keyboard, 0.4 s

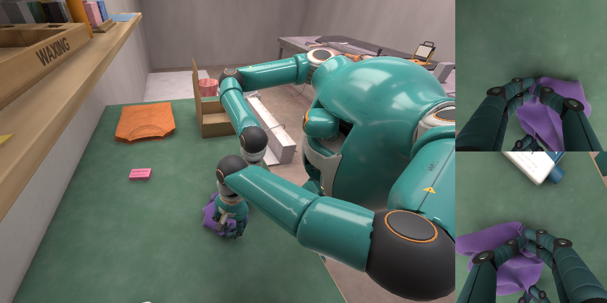R 76 552 456, 0 100 -1, 90 -1 -43, 0, tips 0 -15 144, 12 -3 145, -12 -3 145. L 14 551 335, 0 100 -1, -90 0 43, 0, tips 0 11 145, 12 -3 146, -12 -2 146. Base. Camera 585, 1 62 79, 100 -1 0

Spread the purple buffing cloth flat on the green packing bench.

R> a45 r54 w41 q12 j2 L> a13 r54 w21 q12 j2
